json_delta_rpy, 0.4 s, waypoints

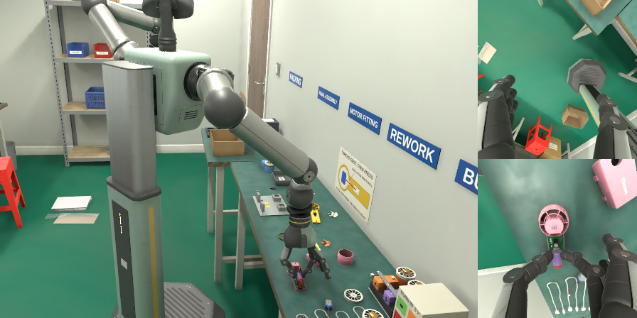R 30 -657 38, -8 -16 -98, 77 -64 5, 9, tips 0 -15 145, 23 78 145, 0 12 146, -23 78 145. L 313 463 375, 0 0 -100, 0 -100 0, 126, tips 0 76 145, 23 -74 147, 0 -74 147, -23 -74 147. Base. Camera -759 -1164 727, 67 65 -35, 71 -71 4

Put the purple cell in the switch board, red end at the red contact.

{"right": {"position": {"x": -1.4, "y": -0.8, "z": -3.1}, "rotation": {"roll": 1.3, "pitch": -1.6, "yaw": 0.0}, "grip": 0.00, "thumb": {"thumb_x": 0.0, "thumb_y": 12.6, "thumb_z": -5.5}, "index": {"index_x": 0.0, "index_y": 1.6, "index_z": -0.7}, "middle": {"middle_x": 0.0, "middle_y": -18.6, "middle_z": -8.6}, "ring": {"ring_x": 0.0, "ring_y": 0.1, "ring_z": -0.1}}, "left": {"position": {"x": 0.5, "y": 0.2, "z": -0.2}}, "base": {"forward": -0.2, "left": -0.4, "turn_left": 0.0}}
